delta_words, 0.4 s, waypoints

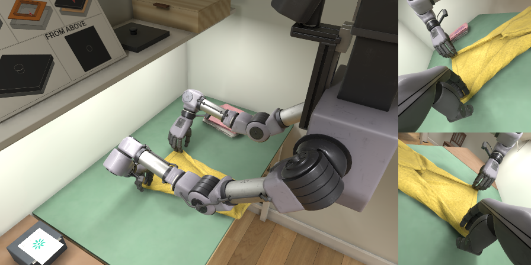R -64 907 1068, 1 100 2, -61 2 -79, 25, tips 15 27 124, 22 67 125, 5 68 125, -12 66 122, -32 67 110. L -203 908 839, -1 100 -2, -43 -2 -90, 24, tips 15 -28 124, 22 -66 125, 5 -68 125, -12 -66 122, -32 -67 110. Base. Camera 938, 0 61 79, 100 -1 0

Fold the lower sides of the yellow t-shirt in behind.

R down 1 away 1 tipnear 2 tipleft 1 close 10t500505500i500493500m500493500r500494500l501495500 L left 1 down 1 near 1 tipaway 2 tipright 1 close 10t500494500i500505500m500507500r500506500l501506500 B500500500
